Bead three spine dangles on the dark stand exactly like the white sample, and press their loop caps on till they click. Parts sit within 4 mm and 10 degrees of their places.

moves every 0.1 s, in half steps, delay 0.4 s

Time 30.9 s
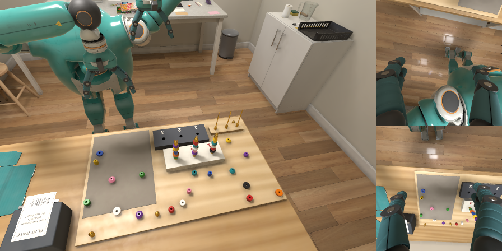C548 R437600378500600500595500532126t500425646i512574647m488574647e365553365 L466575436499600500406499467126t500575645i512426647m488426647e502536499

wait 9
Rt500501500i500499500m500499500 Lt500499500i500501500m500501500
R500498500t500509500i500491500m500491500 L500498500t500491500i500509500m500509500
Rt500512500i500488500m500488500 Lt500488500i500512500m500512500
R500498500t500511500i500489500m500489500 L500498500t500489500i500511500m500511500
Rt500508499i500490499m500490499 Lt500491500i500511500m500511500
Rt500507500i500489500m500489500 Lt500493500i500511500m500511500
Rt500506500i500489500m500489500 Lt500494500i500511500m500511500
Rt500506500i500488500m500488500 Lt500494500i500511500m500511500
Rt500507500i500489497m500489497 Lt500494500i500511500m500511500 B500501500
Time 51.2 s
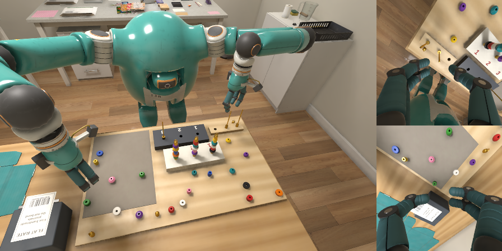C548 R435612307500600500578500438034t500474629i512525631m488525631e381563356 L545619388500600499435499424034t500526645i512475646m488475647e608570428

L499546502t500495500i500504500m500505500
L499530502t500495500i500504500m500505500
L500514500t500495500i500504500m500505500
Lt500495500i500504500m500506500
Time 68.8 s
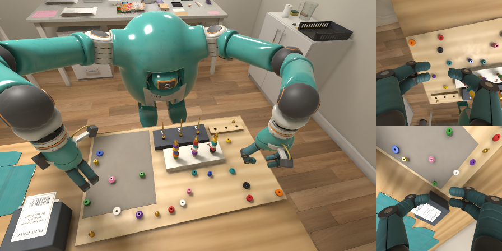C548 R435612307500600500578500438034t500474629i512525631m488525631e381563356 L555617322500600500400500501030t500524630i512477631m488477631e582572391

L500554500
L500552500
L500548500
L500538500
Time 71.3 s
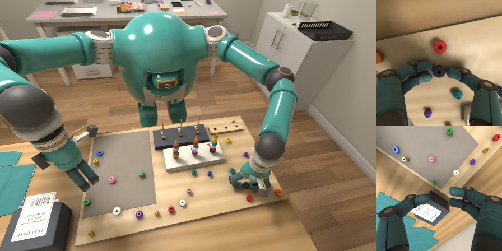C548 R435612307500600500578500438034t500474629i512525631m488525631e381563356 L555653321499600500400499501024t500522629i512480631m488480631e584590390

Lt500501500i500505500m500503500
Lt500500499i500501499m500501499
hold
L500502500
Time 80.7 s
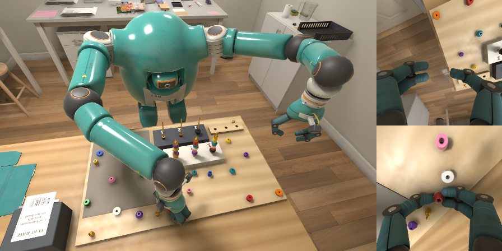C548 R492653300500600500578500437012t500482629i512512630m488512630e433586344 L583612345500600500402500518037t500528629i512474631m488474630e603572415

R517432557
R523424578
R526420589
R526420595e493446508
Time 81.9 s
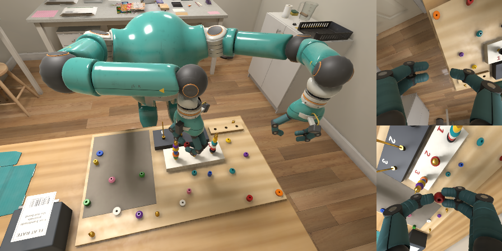C548 R504615338500600499578499437012t500483630i512512630m488512631e430562347 L583612345500600500402500518037t500528629i512474631m488474630e602572415

R522506575
R511504541
R503502511
hold
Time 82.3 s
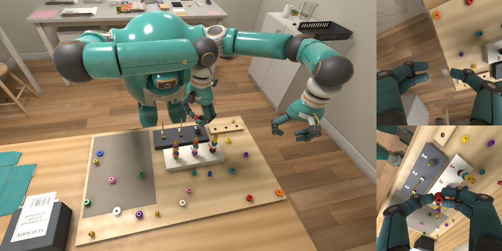C548 R512612364500600499578499437012t500483630i512512630m488512631e439557350 L583612345500600500402500518037t500528629i512474631m488474630e602572415

hold
R502520499
R502538499
R501538498
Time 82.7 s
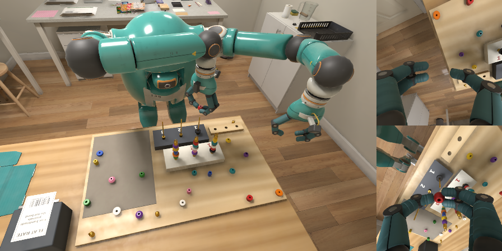C548 R515613374500600499578500437012t500483630i512512630m488512631e444556352 L583612345500600500402500518037t500528629i512474631m488474630e602572415

R501528498
R500522500
R500518500
R500520500
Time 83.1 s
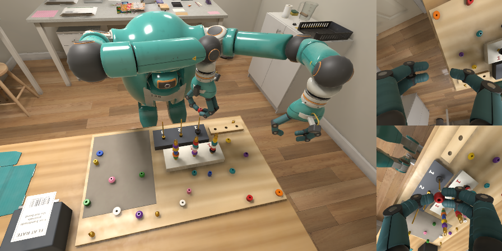C548 R515617374500600500578500437012t500483630i512512630m488512631e444558351 L583612345500600500402500518037t500528629i512474631m488474630e603572415

R500526500
R500536500
R500546500
R500556500e504526495
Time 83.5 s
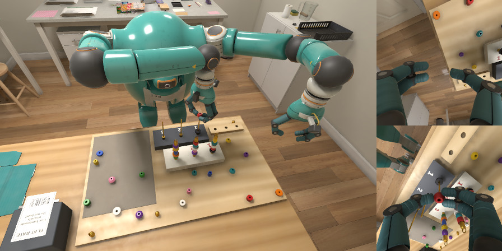C548 R515623374500600500578500437012t500483630i512512630m488512631e444561351 L583612345500600500402500518037t500528629i512474631m488474630e603572415

R500556500e505524497 Le498496501
R500544500e503522497
R500528500e504514499
R499518502
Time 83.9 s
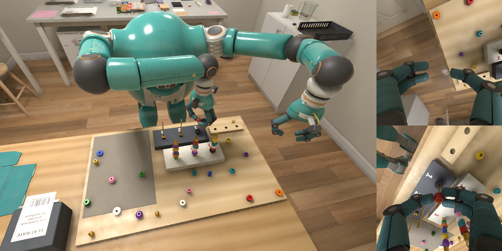C548 R515630374500600500578500437012t500483630i512512630m488512631e445566350 L583612345500600500402500518037t500528629i512474631m488474630e603572415

R500504500
hold
hold
hold
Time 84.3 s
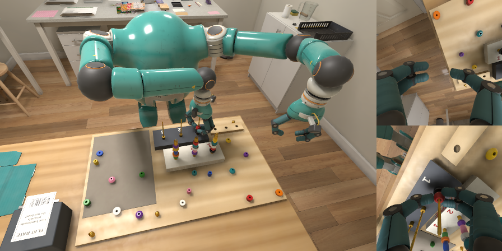C548 R515640374500600500578500437012t500483630i512512630m488512631e446570349 L583612345500600500402500518037t500528629i512474631m488474630e602571415

R500500500t500502499
Rt500501500i500499500m500499500
Rt500499500i500501500m500501500
R500492500t500498500i500502500m500502500
R501470498t500496500i500504500m500504500
R499446496t500495500i500505500m500505500
R496426484t500492500i500511500m500511500
R493414467t500495500
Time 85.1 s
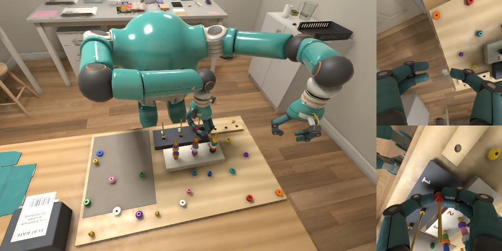C548 R515641374500600500578500437012t500483630i512512631m488512631e446571349 L583612345500600500402500518037t500528629i512474631m488474630e602571415

R488418442
R484432420e471470500
R481454407e470482497
R480478403e473498494
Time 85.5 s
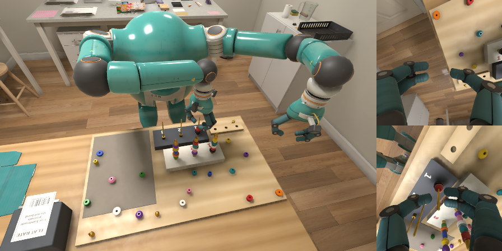C548 R515630372500600500578500437023t500477630i512517631m488517631e444565349 L583612345500600500402500518037t500528629i512474631m488474630e602571415

R479498394e478512491
R477510385e484518491
R479524394e490526491
R483534410e496524493
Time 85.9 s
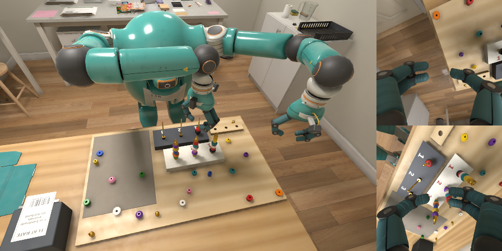C548 R511615356500600500578500437033t500474630i512524631m488524631e437559349 L583612345500600500402500518037t500528629i512474631m488474630e602571415

R485554416
R484578418
R484590418
R485588423
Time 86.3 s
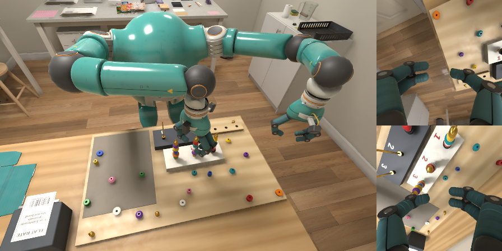C548 R506617333500600501578500437033t500474630i512524631m488524631e434563347 L583612345500600500402500518037t500528629i512474631m488474630e602572415

R487572438
R491550458
R496526478
hold
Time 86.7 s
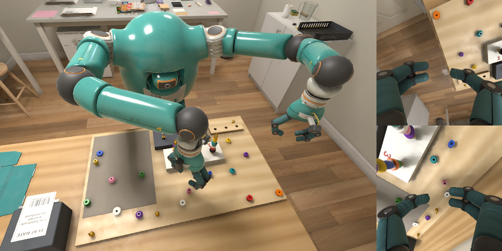C548 R503632315500600501578501437033t500474630i512525631m488524631e435573346 L583612345500600500402500518037t500528629i512474631m488474630e602571415

hold
hold
R501520498t500506500i500496500m500496500
R501540498t500507500i500495500m500495500
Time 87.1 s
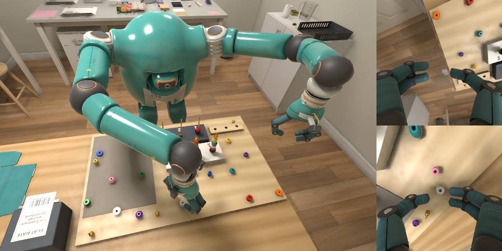C548 R500644305500600500578500437033t500474630i512525631m488524631e438581346 L583612345500600500402500518037t500528629i512474631m488474630e602571415

R500544500i500495500m500495500
R500530500i500495500m500495500
R500518500i500495500m500495500
Rt500502500i500495500m500495500e502496501
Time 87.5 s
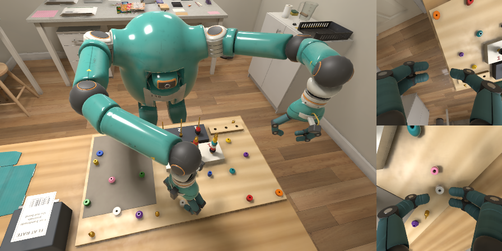C548 R500646305500600500578500437032t500475630i512524631m488524631e438582345 L583612345500600500402500518037t500528629i512474631m488474630e602571415

Rt500502500i500495500m500495500
R500498500t500503500i500495500m500495500
Rt500504500i500495500m500495500
Rt500504500i500495500m500495500
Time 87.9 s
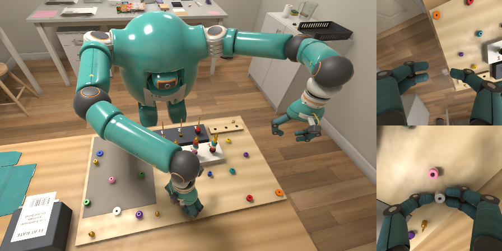C548 R500653305500600500578500437020t500481630i512518631m488518631e439586346 L583612345500600500402500518037t500528629i512474631m488474630e602571415

Rt500499500i500499500m500497500
Rt500501498i500498498m500498498
hold
R500494500t500504498i500498499m500498499
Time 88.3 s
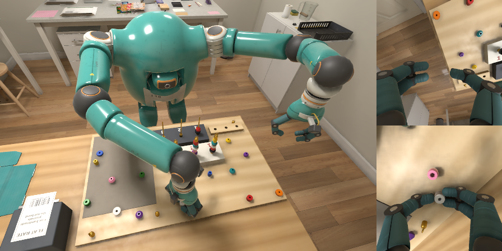C548 R501653305500600500578500437012t500484630i512513631m488513631e439585346 L583612345500600500402500518037t500528629i512474631m488474630e602571415

R500484500
R501468502
R502452509
R507438527
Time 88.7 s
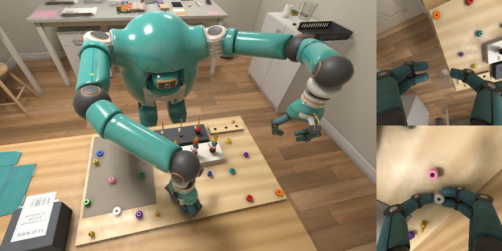C548 R501653305500600500578500437011t500483630i512512631m488511631e439585346 L583612345500600500402500518037t500528629i512474631m488474630e602571415

R511432549
R513426568
R515422584e482448503
R517420590e490444507
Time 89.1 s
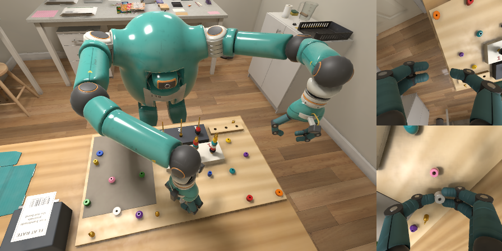C548 R501646305500600500578500437010t500485629i512512631m488512631e438581345 L583612345500600500402500518037t500528629i512474631m488474630e602571415

R519422591e499446510
R519432593
R520442595
R518464601t500502500i500497499m500497498
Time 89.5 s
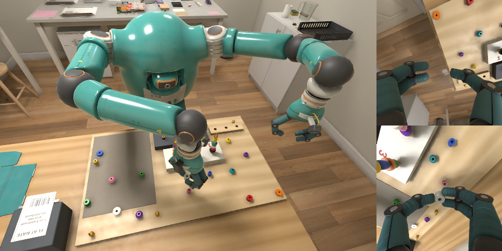C548 R504630319500600499578499437010t500485629i512512631m488512631e434572345 L583612345500600500402500518037t500528629i512474631m488474630e602571415

R523480609
R523492613e529476515
R525496616
R520502597
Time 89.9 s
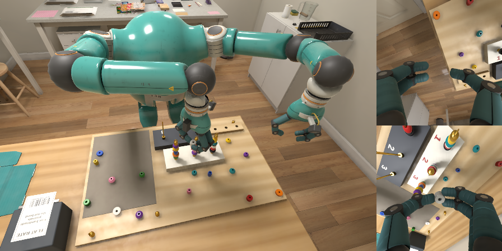C548 R508615340500600499578499437010t500485629i512512631m488512631e434561348 L583612345500600500402500518037t500528629i512474631m488474630e602571415

R515508571
R508506536
R503504511
hold
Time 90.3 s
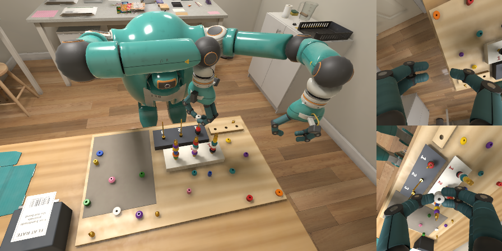C548 R513612364500600499578499437010t500484630i512512631m488511631e440556351 L583612345500600500402500518037t500528629i512474631m488474630e602571415

hold
R501520498
R501538498
R500540500
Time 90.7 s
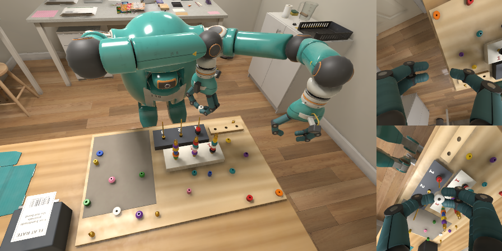C548 R515613374500600499578500437010t500484630i512512631m488511631e444556352 L583612345500600500402500518037t500528629i512474631m488474630e602571415

R500528500
R500522500
R500520500
R500524500
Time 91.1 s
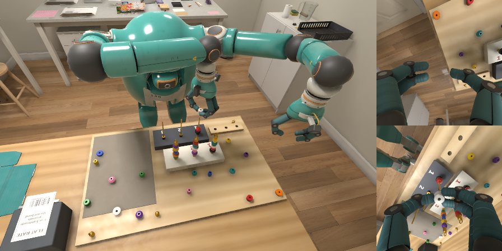C548 R515618374500600500578500437010t500484630i512512631m488511631e444558351 L583612345500600500402500518037t500528629i512474631m488474630e602571415

R500532500e504508499
R500544500
R500550500
R500544500
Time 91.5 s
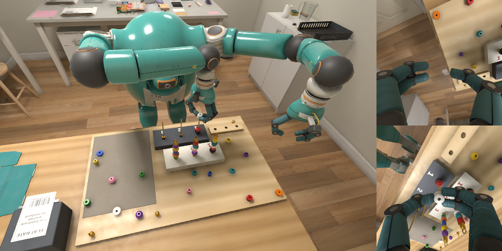C548 R515623374500600500578500437010t500484630i512512631m488511631e444561351 L583612345500600500402500518037t500528629i512474631m488474630e602571415

R500532500
R500516500
hold
hold
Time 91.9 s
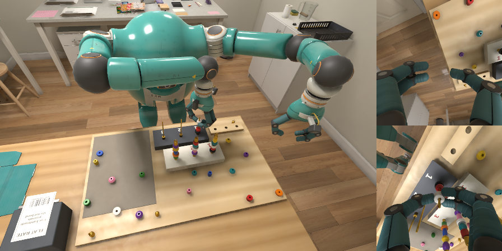C548 R515632374500600500578500437010t500484630i512512631m488511631e445565350 L583612345500600500402500518037t500528629i512474631m488474630e602571415

R500500500t500502499m500498499
Rt500501500i500499500m500499500
Rt500499500i500501500m500501500
R500492500t500498500i500502500m500502500
R498468499t500496500i500504500m500504500
R497442497t500495500i500505500m500505500 L496502499
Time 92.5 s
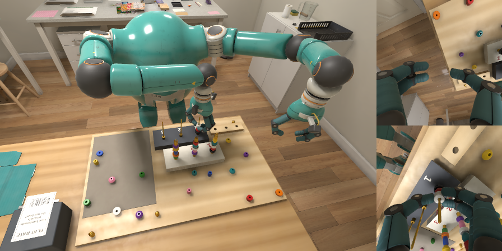C548 R515636374500600500578500437010t500484630i512512631m488511631e446568349 L583612345500600500402500518037t500528629i512474631m488474630e602571415

R487430494t500492499i500511499m500511499 L481516494
R474432490t500494499i500509499 L460534488
R447452481t500497499e444474492 L437554482
R421474471m500503500e418484487 L419568477
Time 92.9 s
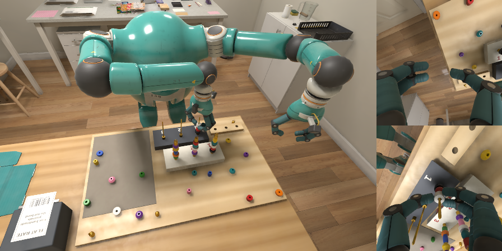C548 R515633374500600500578500437014t500482630i512513631m488513631e445566350 L583612345500600500402500518037t500528629i512474631m488474630e602571415

R399490462e396492486 L409574476500502500500
R386496456 L409574476
R384504456 L413572477
R385518458 L416572480e465530456
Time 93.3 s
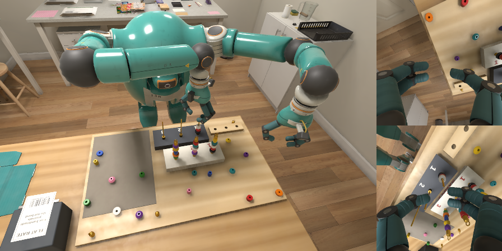C548 R509620371500600500578499437031t500475629i512523631m488523630e438560349 L575619343500600500402500518037t500528629i512474631m488474630e601574411

R389532459 L432556482
R388542457 L452538486498500499500
R389546457e387520536 L475520493
R389548459 L492506498
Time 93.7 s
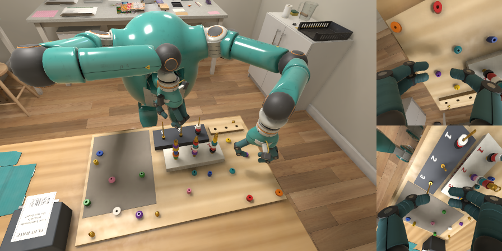C548 R485619363501600500578499437032t500475629i512524631m488524630e412560347 L555635338500600500402500519037t500528629i512474631m488474630e594582401

R389546459
R388548457
R390546457
R395544461
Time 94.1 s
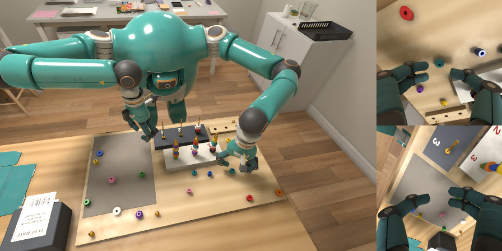C548 R461627353501600500578499437032t500475629i512524631m488524630e386565353 L544644335500600500402500518037t500528629i512474631m488474630e589586395

R413536469
R440526476
R468514487
R489504495
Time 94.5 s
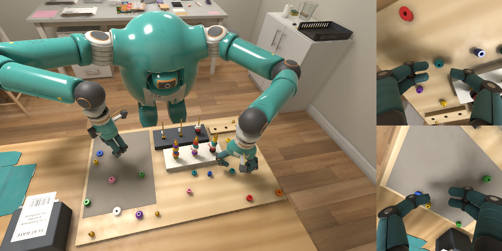C548 R436638344500600500578500437032t500475629i512524631m488524630e365569365 L544644335500600500402500518037t500528629i512474631m488474630e589586395

hold
hold
L500522500t500496500i500505499m500504500
L500542500t500495500m500505500
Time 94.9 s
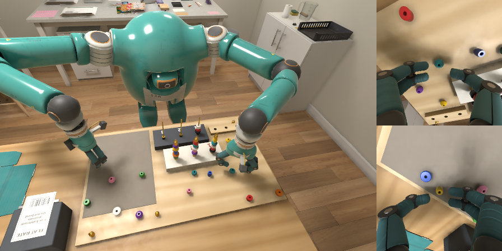C548 R422644339500600500578500437032t500475629i512524631m488524630e357570373 L544644335500600500402500518037t500528629i512474631m488474630e589586395

L500542500i500505499
L500528500t500497500i500505500m500505500
L499516502t500498500i500505500m500505500
Lt500498500
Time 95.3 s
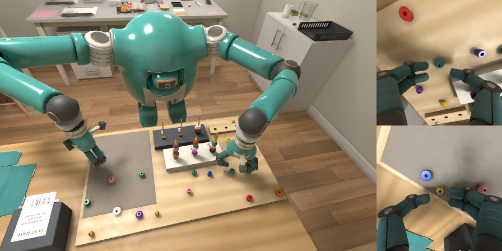C548 R422644339500600500578500437032t500475629i512524631m488524630e357570373 L544646335500600500402500518036t500527629i512474631m488474630e589587395

L500500500t500497500i500505500m500505500
Lt500496500i500505500m500505500
Lt500496500
Lt500496500i500505500m500505500
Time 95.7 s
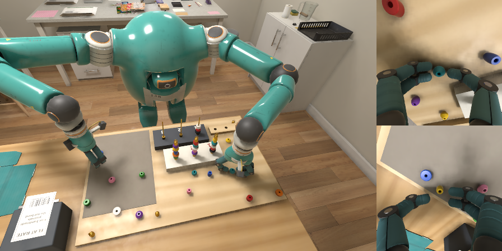C548 R422644339500600500578500437032t500475629i512524631m488524630e357570373 L544652335500600500402500518025t500522629i512481630m488480630e589590395

Lt500501500i500505500m500505500
Lt500501500i500501500m500500501
Lt500498498i500501499m500500499
L500494500i500500499
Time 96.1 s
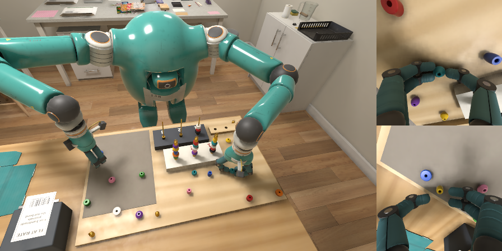C548 R422644339500600500578500437032t500475629i512524631m488524630e357570373 L544652335500600500402500518016t500519630i512486630m488486630e589590395

L500484500t500496499i500502499m500501499
L500464500
L497444503m500502500
L490416512
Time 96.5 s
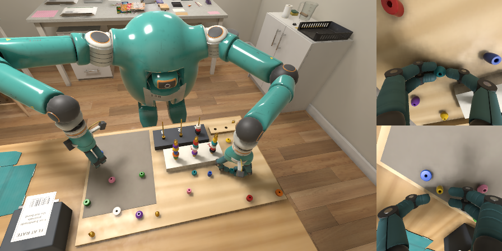C548 R422644339500600500578500437032t500475629i512524631m488524630e357570373 L544652335500600500402500518015t500519630i512487631m488487631e589590395

L482392520
L478386527
L474394532
L469418541
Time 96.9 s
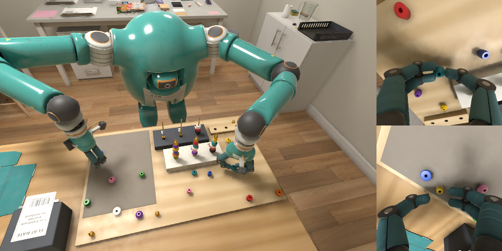C548 R422644339500600500578500437032t500475629i512524631m488524630e357570373 L544645335500600500402500518014t500518629i512487631m488487630e589587395

L460444551
L444466571e502474507
Re502494501 L431480588e498476506
L426488597
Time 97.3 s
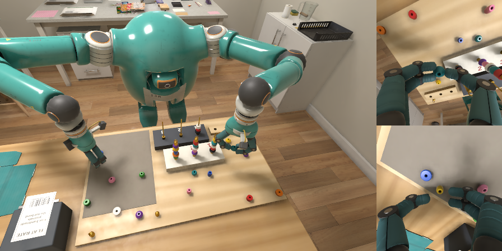C548 R422644339500600500578500437032t500475629i512524631m488524630e357570373 L540622341500600500402500519013t500518630i512487631m488487631e589576396

L426494595501500502500
L437504582
L452508559
L474506532
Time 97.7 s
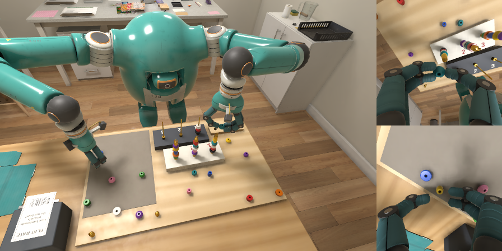C548 R422644339500600500578500437032t500475629i512524631m488524630e358569373 L528613356501600500402501519013t500518630i512487631m488487631e589570397

L491502510
hold
hold
L500520500
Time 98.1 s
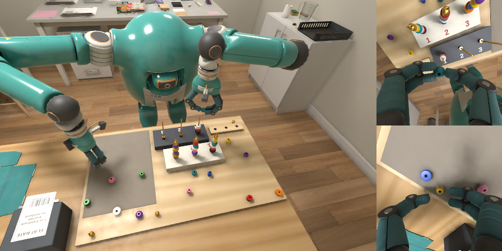C548 R422644339500600500578500437032t500475629i512524631m488524630e358569373 L515613374500600500402500519013t500518630i512487631m488487631e586568395

L500538500
L501540498
L501530498
L500522500
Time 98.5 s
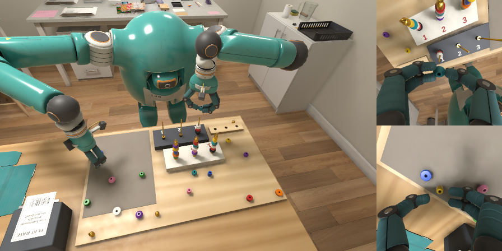C548 R422644339500600500578500437032t500475629i512524631m488524630e358569373 L514613375500600500402500519013t500518630i512487631m488487631e585568394

L500518500498500499500
L500520500
L500524500e502506501
L500532500
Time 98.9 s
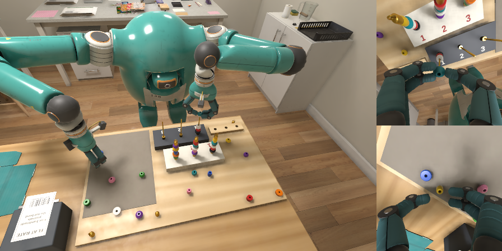C548 R422644339500600500578500437032t500475629i512524631m488524630e358569373 L514620375500600501402500519013t500518630i512487631m488487631e586573394

L500538500
L500536500
L500528500
L500514500m500502499
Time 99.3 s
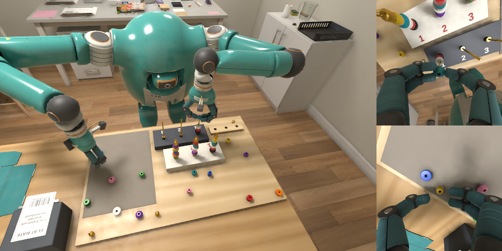C548 R422644339500600500578500437032t500475629i512524631m488524630e358569373 L514625375500600500402500519013t500518630i512487631m488487631e586575394

hold
hold
R500520500t500506500i500496500m500496500 L500502500t500499500i500502499
R500540500i500495500m500495500 Li500501500m500501500
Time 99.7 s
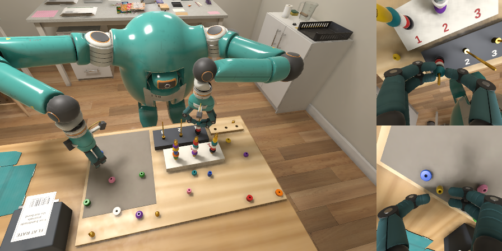C548 R422644339500600500578500437032t500475629i512524631m488524630e358569373 L514632375500600500402500519013t500518630i512487631m488487631e587579393

R500542500i500495500 L500498500t500501500i500499500m500499500
R501530498t500503500i500495500m500495500 L500490500t500502500i500498500m500497500
R502516501i500495500m500495500 L502470501t500504500i500496500m500496500
Rt500502500i500495500m500495500 L502450499t500505500i500495500m500495500
